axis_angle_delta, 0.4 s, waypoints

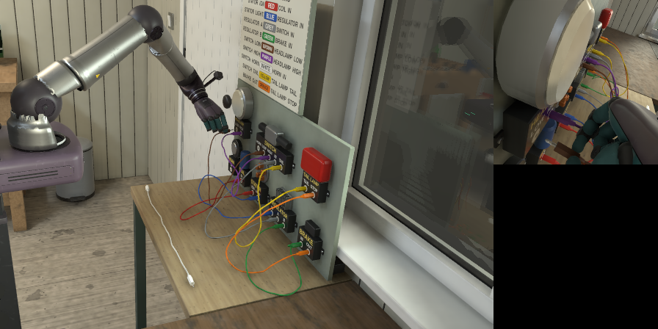R 647 115 202, 36 -17 -92, -9 -98 15, 0, tips 18 34 107, 19 54 108, 7 45 63, -10 43 56, -22 42 51. Base. Camera -85 -1220 742, 49 78 -39, 86 -50 7

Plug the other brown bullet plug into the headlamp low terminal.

position: 1.3 -0.1 0.0; rotation: -0.40 0.13 0.91 0.9; gripper: 0.0; thumb: 0.0 0.6 -0.3; index: 0.1 -0.5 -0.3; middle: 0.0 0.0 0.0; ring: 0.0 0.0 0.0; little: 0.1 -0.1 0.1
base: 0.0 0.0 0.0
